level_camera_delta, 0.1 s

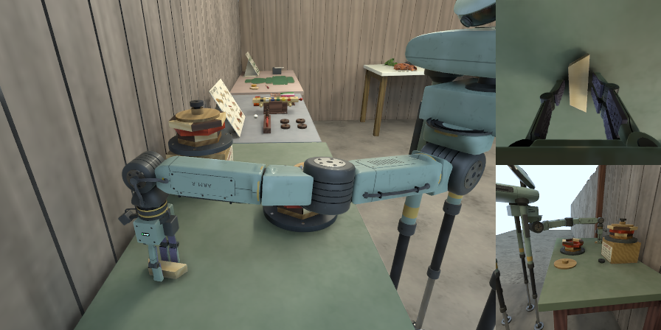R -218 507 555, 0 100 0, 23 0 97, 47. Base. Camera 531, -2 42 91, 100 4 0

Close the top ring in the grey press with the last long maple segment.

R500500500500500500474
